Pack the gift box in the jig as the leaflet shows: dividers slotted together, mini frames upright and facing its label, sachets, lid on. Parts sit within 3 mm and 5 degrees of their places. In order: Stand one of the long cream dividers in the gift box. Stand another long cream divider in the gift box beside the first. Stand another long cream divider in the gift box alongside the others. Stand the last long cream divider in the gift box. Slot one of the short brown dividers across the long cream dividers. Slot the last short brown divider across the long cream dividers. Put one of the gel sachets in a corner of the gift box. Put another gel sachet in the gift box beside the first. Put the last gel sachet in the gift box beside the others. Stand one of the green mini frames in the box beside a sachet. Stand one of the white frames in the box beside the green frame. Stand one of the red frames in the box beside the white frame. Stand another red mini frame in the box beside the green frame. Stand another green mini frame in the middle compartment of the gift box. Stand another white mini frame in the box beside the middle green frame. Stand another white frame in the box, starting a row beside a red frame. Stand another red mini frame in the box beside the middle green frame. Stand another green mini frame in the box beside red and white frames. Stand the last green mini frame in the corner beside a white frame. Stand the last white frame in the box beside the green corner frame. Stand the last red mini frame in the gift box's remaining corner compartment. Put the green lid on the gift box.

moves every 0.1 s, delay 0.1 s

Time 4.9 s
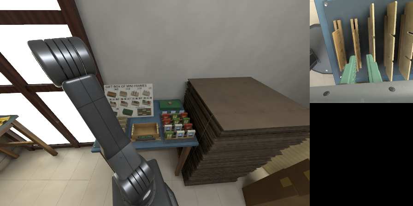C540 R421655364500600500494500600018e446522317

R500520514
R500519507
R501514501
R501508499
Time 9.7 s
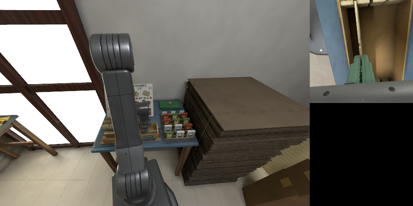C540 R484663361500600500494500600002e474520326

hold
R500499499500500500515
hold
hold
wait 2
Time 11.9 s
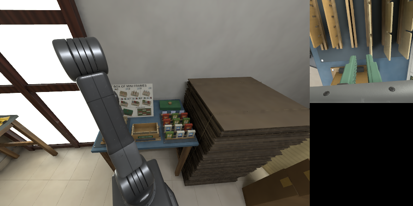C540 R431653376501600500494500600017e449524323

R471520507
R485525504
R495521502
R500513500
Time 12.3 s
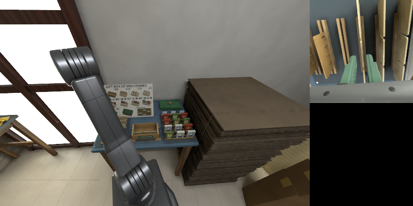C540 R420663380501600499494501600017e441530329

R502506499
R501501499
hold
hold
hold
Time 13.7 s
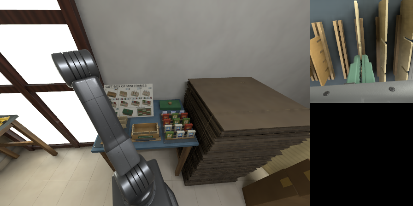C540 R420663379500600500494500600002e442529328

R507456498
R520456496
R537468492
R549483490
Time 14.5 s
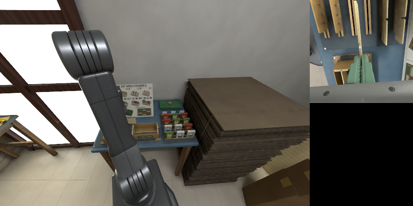C540 R449644374499600500494500600002e465516313

R555502489
R551502489
R546502490
R538503492
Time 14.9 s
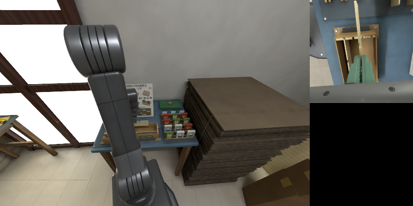C540 R472645369499600500494500600002e473514310

R530505495
R520506496
R511507497
R504506499
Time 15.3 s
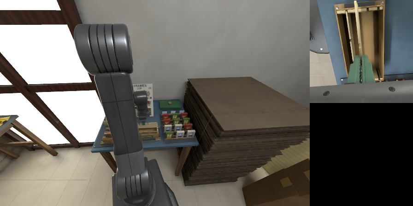C540 R483647366500600500494500600002e476514312

hold
hold
hold
hold
hold
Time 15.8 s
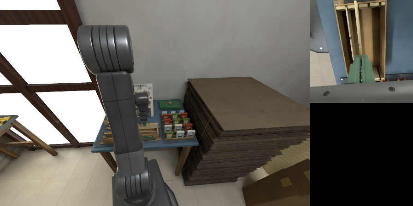C540 R484648366500600500494500600002e476515313

R500503500
R500507500
R500509500
R500510499
R500515499
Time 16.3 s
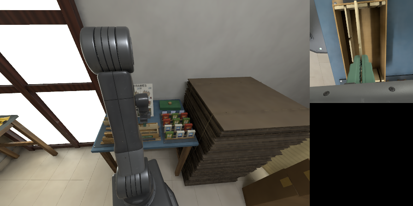C540 R484651367500600500494500600002e475516316

R500520499
R500521500
R500519500500500500500
R500515499
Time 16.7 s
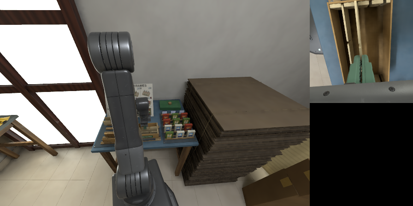C540 R484660367500600500494500600002e474520326

R500510499
R500504499
hold
hold
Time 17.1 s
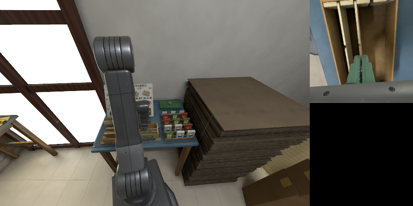C540 R484664367500600500494500600002e473521328

R500500499500500500515
hold
hold
hold
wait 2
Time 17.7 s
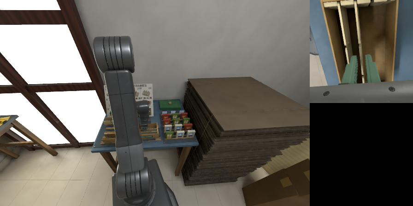C540 R484664366500600500494500600017e473521329

R499494500
R498484500
R489478503
R473476509
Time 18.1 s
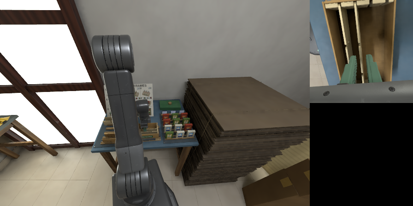C540 R483659367500600500494500600017e473519323

R460482514
R453491515
R451497516
R451498517
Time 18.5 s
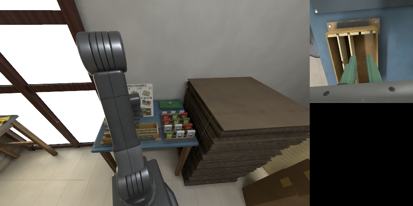C540 R466653373501600500494500600017e465519321

R451499517
R451499516
R451499517
R451499517
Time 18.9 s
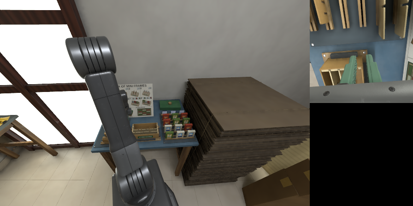C540 R444653381501600500494501600017e455523325

R452503516
R454509515
R463516512
R477523508
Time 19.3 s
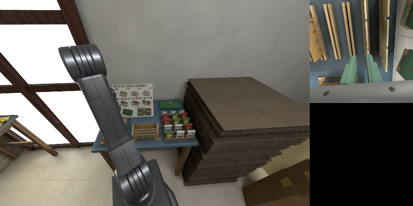C540 R424656389501600500494501600017e444530331

R490523503501500501500
R498518500
R501510499
hold
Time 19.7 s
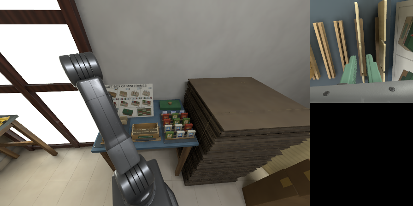C540 R420665390500600500494500600017e440534335

hold
hold
R500499500500500500483
hold
hold
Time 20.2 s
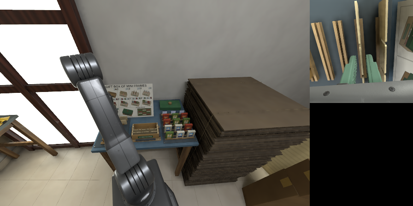C540 R420665390500600500494500600017e440534335

R501499499
hold
hold
hold
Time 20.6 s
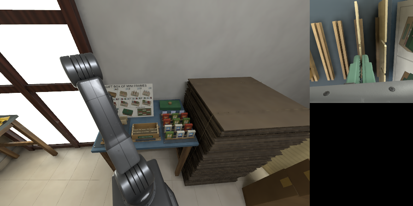C540 R420665390500600500494500600002e440534335

hold
R501494499
R501485499
R502472499
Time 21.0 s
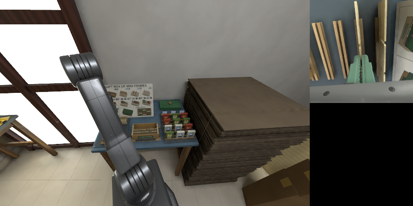C540 R420662390500600500494500600002e441533334

R504460498
R514458496
R529464492
R541477489
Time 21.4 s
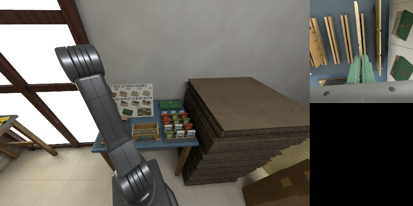C540 R426646388500600500494500600002e451524325

R547491487
R549499487
R550501486
R550501486
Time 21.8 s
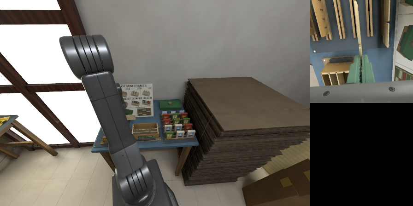C540 R446644383500600500494500600002e461519319

R550502486
R549502486
R547501486
R543501487
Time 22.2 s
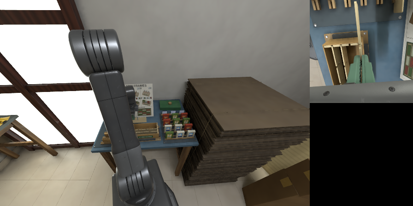C540 R467645377499600500494500600002e470516316

R538502490
R530503492
R523505493
R516506495
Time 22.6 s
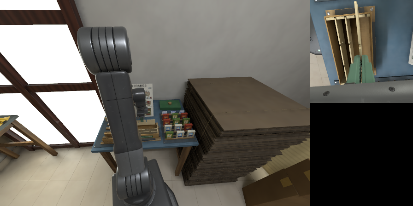C540 R481646373500600500494500600002e475516315

R509506497
R503504499
R501502499
hold
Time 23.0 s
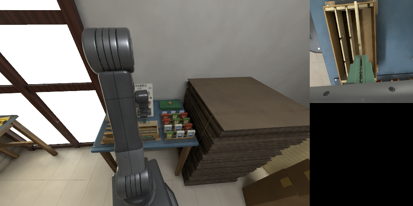C540 R484648372500600500494500600002e475516316

hold
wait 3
R499503500
R499506500
R499509500
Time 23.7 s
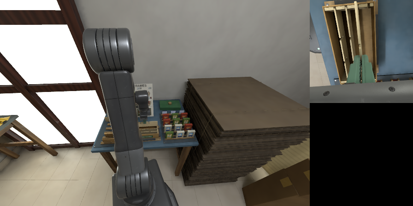C540 R483650372500600500494500600002e475517318

R500511499
R500515499
R500519499
R500521500
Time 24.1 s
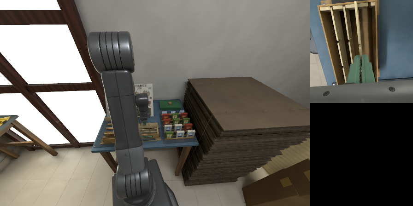C540 R483656372500600500494500600002e474519324

R500520500
R500515499
R500509499
R500504499
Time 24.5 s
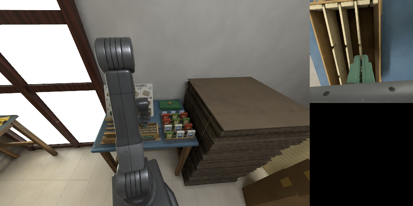C540 R483663372500600500494500600002e473523331

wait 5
R499500499
hold
hold
R500500499
hold
R500500499500500500515
hold
hold
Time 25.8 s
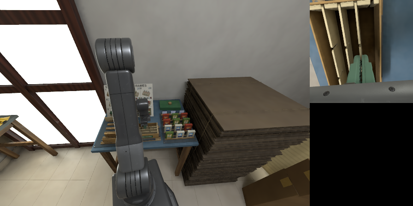C540 R483664372500600500494500600002e473523331

hold
hold
hold
R499494499
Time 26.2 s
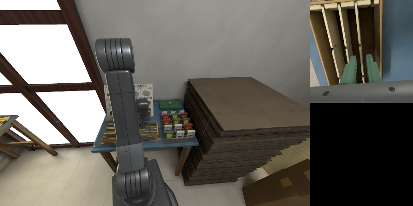C540 R483664372500600500494500600017e473523331

R498484500
R489478504
R474476510
R461482516
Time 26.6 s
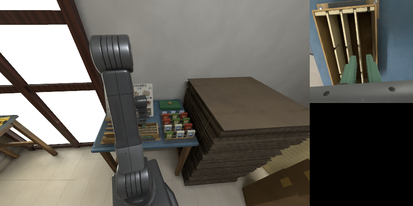C540 R477656375500600500494500600017e471519324

R454491519
R452497520
R451498520
R452498520
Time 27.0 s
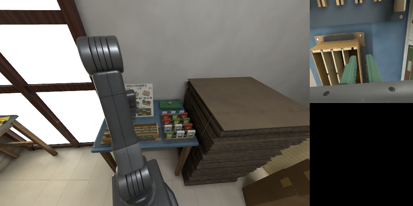C540 R457653384501600500494500600017e462522326

R452499519
R452499519
R452499520
R453502520
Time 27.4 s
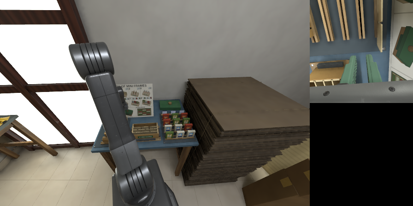C540 R436653393501600500494500600017e452527331

R454506519
R462513515
R475521510
R487522505
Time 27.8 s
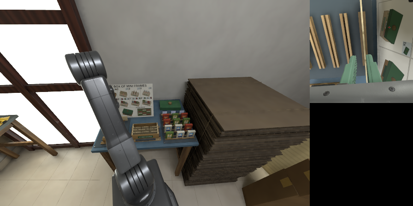C540 R420659400501600500494500600017e442535338

R496517502
R500509500
R501503499
hold
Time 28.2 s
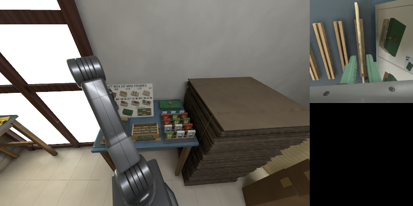C540 R419664400500600500494500600017e440538340

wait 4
R502499500
hold
hold
hold
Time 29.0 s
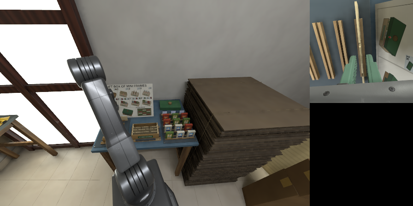C540 R419664401500600500494500600017e440538340

R500499499500500500483
hold
hold
hold
R501494499
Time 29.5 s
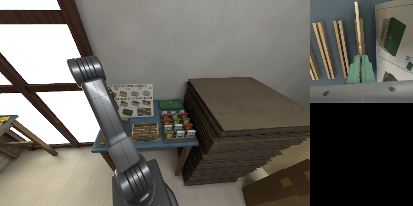C540 R419664401500600500494500600002e440538340

R501484499
R502471499
R505459498
R515457495
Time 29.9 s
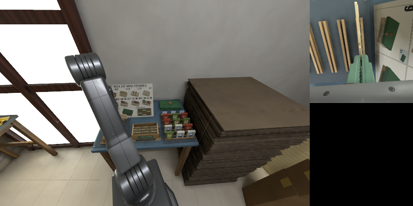C540 R420652400500600500494500600002e444532335

R529464490
R541478486
R547491484
R549499483
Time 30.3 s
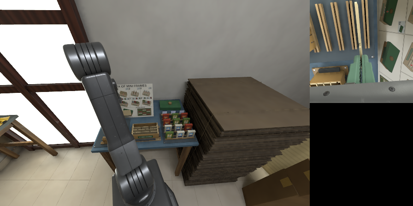C540 R435642395500600500494500600002e455524327

R550502482
R550502482
R549501482
R549501482
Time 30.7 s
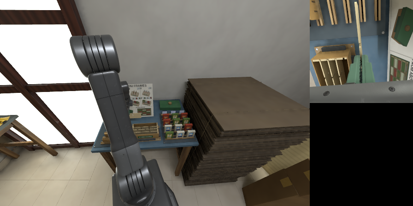C540 R457643387500600500494500600002e465519322

R547501483
R543501485
R538501487
R531503489
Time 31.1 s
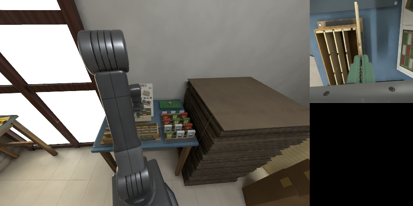C540 R475644381500600500494500600002e473517318

R524505491
R516506494
R509506496
R503505498
